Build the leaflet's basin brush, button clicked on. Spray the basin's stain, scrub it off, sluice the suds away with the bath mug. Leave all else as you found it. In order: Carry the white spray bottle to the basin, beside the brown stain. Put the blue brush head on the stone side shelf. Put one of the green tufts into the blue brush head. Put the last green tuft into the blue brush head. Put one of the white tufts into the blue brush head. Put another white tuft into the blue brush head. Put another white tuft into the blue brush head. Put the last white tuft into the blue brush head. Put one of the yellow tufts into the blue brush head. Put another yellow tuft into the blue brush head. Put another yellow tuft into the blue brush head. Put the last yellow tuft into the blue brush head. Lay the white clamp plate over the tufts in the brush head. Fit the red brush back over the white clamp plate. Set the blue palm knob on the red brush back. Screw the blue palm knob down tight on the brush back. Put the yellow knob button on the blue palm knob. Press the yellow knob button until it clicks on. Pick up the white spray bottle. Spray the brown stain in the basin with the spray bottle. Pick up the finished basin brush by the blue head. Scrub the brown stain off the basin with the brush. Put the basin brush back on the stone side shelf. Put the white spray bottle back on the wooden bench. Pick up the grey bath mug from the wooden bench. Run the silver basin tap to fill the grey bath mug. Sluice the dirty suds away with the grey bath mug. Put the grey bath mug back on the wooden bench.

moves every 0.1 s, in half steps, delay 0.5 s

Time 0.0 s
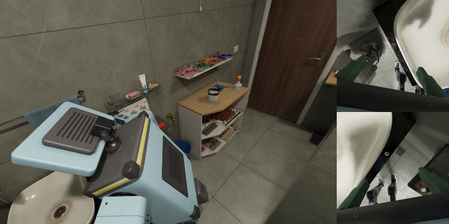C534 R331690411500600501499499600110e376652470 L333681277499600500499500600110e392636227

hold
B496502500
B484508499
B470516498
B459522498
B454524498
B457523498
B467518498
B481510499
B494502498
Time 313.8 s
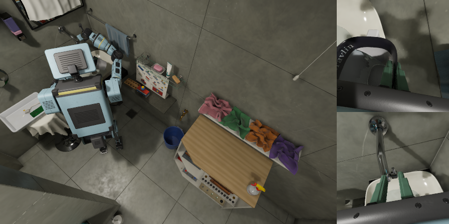C559 R310787615436561547559500581024e407790563 L340840606536542583566425510006e265846514

L506496539501500494500
L500498538502500496500
L495498538502500496500
L489498537501500494500
L482496535501500494500
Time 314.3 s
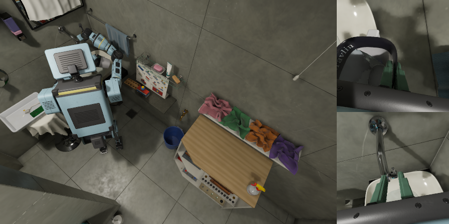C559 R310787615436561547559500581024e407790563 L346840615538540583562422509006e273844518

L477498532501500494500
L471498528
L472498525502500496500
L468498521502500496500
L463500515501500494500e479492499
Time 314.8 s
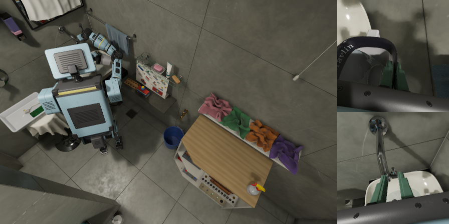C559 R310787615436561547559500581024e407790563 L344840626540538584558419508006e277840520

L458498508e472494497
L460498504502500496500e473498496
L462500500501500494500
L461500496501500494500
L461500490
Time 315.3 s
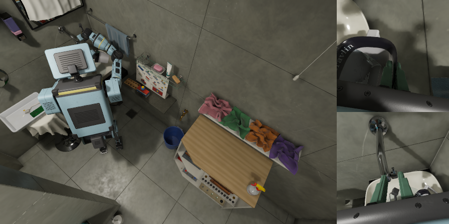C559 R310787615436561547559500581024e407790563 L336840632542535584555417508006e275837521

L460498486502500496500
L465498482502500493500
L466500481
L470500476501500494500
L472500471501500494500
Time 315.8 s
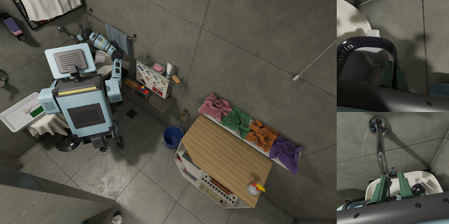C559 R310787615436561547559500581024e407790563 L325840632543534584552415507006e267838518

L474500467501500494500
L478500466503500495500
L484502464502500493500e469518474
L488500463501500494500
L494498461501500494500
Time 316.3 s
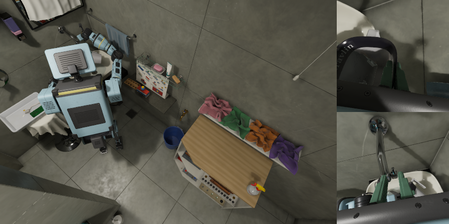C559 R310787615436561547559500581024e407790563 L316840626544531584548413507006e258843513

L500500459502500493500
L506500459502500493500
L510502461502500493500
L515502465501500492500
L523502468499500493500
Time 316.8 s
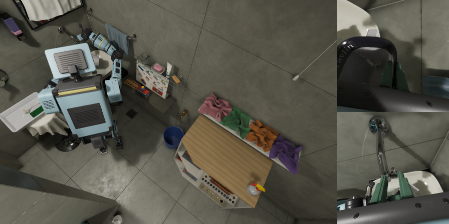C559 R310787615436561547559500581024e407790563 L312840616546528584544410506006e250848505

L530500473502500493500
L534500478502500493500
L539502484501500492500
L539500491502500490500
L540502501501500489500e531514506
